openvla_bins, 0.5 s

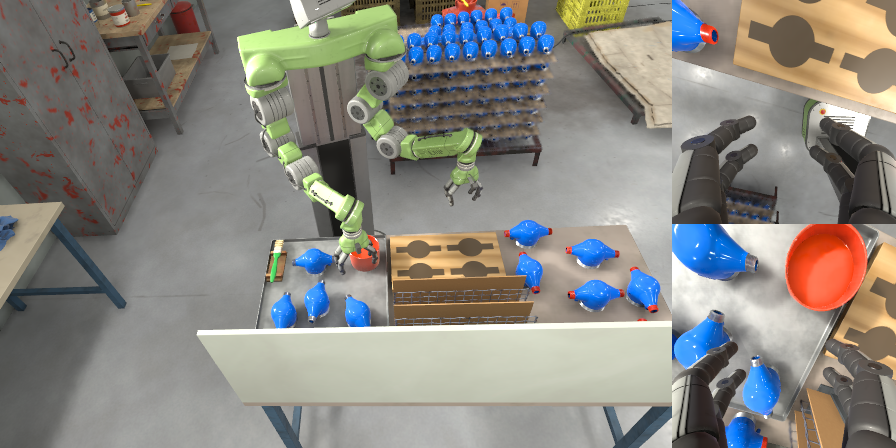R 70 127 1570, 12 67 73, 94 -32 14, 99, tips 18 -60 148, 18 55 149, -18 55 149, -18 -55 149. L 468 -101 1720, 12 67 73, -97 23 -5, 71, tips 18 47 147, 18 -39 147, -18 -39 147, -18 39 147. Base. Camera 1396, -12 -68 -73

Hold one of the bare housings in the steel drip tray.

126 198 83 128 119 118 226 128 128 128 128 128 128 128 128 128 128 128 128 128 128 128 128 128 128 74 128 116 126 128 141 125 128 141 125 128 115 125 128 128 128
